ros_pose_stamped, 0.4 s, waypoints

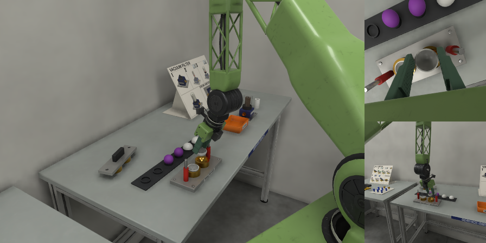R 687 -89 80, 40 11 -91, 27 -96 0, 43. Camera -52 465 611, 77 -49 -41, -54 -84 0
pose: {position: {x: 0.6874, y: -0.0889, z: 0.0797}, orientation: {x: -0.968, y: -0.132, z: -0.209, w: 0.028}}
gripper: {position: 0.0426}

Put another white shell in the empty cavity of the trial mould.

pose: {position: {x: 0.6856, y: -0.0943, z: 0.0773}, orientation: {x: -0.969, y: -0.131, z: -0.209, w: 0.027}}
gripper: {position: 0.0413}
